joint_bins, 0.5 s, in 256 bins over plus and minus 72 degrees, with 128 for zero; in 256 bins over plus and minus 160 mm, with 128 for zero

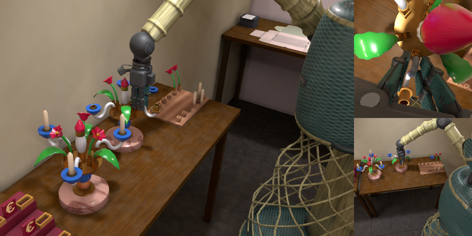R joints 128 -3 28 85 -28 -49 60, 807 56 187, 0 0 -100, -35 -94 0, 22. Torso joints 664. Base. Camera 726 1263 885, -4 -85 -53, -100 0 8

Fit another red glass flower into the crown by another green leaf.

134 131 130 129 130 122 127 95 127 128 128 128
